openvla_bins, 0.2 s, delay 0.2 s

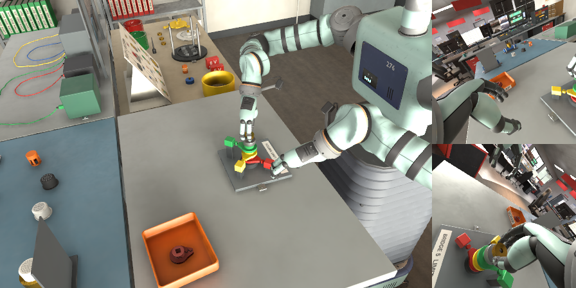R 99 -30 987, 8 75 66, -38 64 -67, 22, tips 12 23 104, 21 58 105, 5 58 105. L 168 59 780, -7 46 88, 93 -28 23, 48, tips 13 -8 105, 20 -70 106, 5 -70 106. Base. Camera 754, -7 -76 -65

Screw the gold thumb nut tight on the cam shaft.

128 128 128 135 198 188 27 128 127 128 128 128 128 128 128 128 128 128 128 128 128 128 153 128 128 128 128 128 128 128 128 128 128 128 128
